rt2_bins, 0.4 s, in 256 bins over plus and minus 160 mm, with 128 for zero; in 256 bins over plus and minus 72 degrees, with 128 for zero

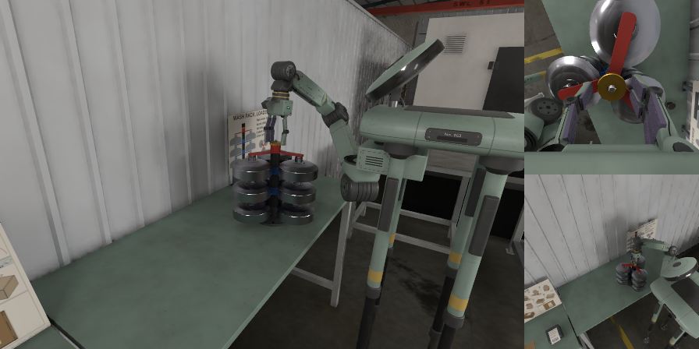R 531 97 328, 2 10 -99, 97 -26 -1, 63. Base. Camera 18 1050 568, 49 -81 -33, -85 -52 2

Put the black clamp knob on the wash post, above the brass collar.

0 129 128 140 138 125 128 133 128 128 128
